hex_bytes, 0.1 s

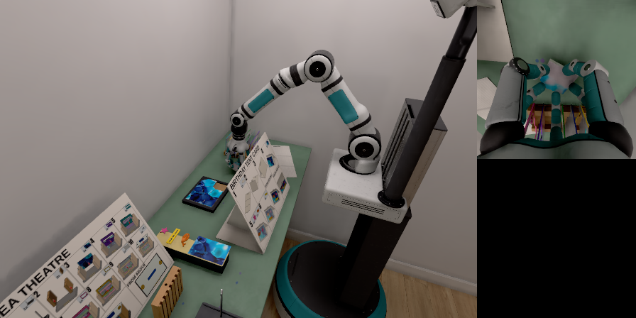R 29 792 1163, 0 100 0, -34 0 94, 47, tips 0 -31 145, 29 -10 146, 19 26 146, -19 24 146, -27 -9 146. Base. Camera 841, 2 55 84, 100 -4 0

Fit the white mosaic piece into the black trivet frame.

83A8027587BB84E6E4CC3800800800800800800800800800800800800800800800800800800
